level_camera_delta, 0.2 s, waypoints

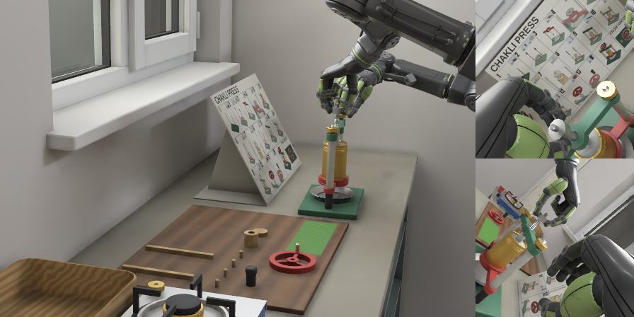R 305 381 2002, -44 80 -41, -36 -58 -73, 30, tips 15 25 124, 21 69 125, 4 70 125, -12 70 122, -28 72 109. L 246 343 1815, -4 100 2, 83 4 -56, 20, tips 16 -26 124, 24 -62 125, 6 -61 125, -10 -40 63, -21 -40 57. Base. Camera 588, 1 25 97, 100 -2 0

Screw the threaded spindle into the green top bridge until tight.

R500500500502500499501t500500500i500501500m500500500r500500500l500500500 L500501499499583499485t501487496i499509497m500509497r500500496l500499497 B500500500
